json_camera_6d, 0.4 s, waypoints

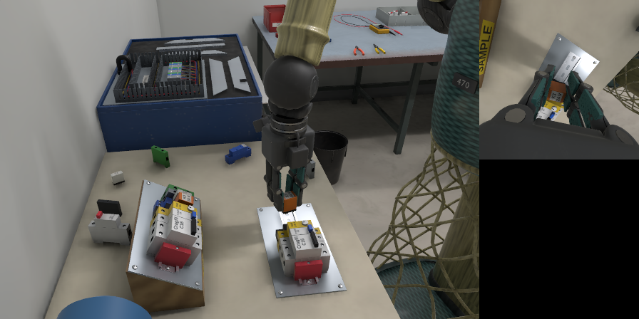R 88 68 733, 2 83 56, 94 -21 27, 26. Base. Camera 553, -2 -84 -55
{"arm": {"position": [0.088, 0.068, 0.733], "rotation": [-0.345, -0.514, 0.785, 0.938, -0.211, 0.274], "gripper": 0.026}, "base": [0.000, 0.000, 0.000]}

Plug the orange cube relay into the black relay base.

{"arm": {"position": [0.107, 0.090, 0.721], "rotation": [-0.116, -0.539, 0.834, 0.993, -0.087, 0.082], "gripper": 0.016}, "base": [0.000, 0.000, 0.000]}
